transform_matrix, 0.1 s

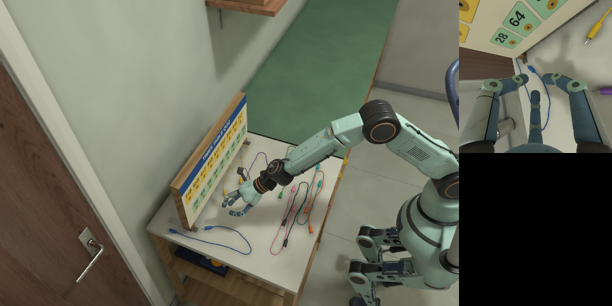R 641 320 95, 63 37 -68, -57 -37 -73, 28, tips 0 -22 147, 19 11 146, -19 11 146. Base. Camera 259 963 1198, 33 -59 -73, -90 -43 -6
matrix: 0.526 -0.572 0.630 0.641 -0.850 -0.375 0.370 0.320 0.025 -0.730 -0.683 0.095; gripper: 0.028; thumb: 0.000 -0.022 0.147; index: 0.019 0.011 0.146; middle: -0.019 0.011 0.146
base: 0.000 0.000 0.000

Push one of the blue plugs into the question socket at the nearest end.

matrix: 0.595 -0.522 0.611 0.668 -0.804 -0.391 0.449 0.348 0.004 -0.758 -0.652 0.077; index: 0.019 0.011 0.147; middle: -0.019 0.011 0.147
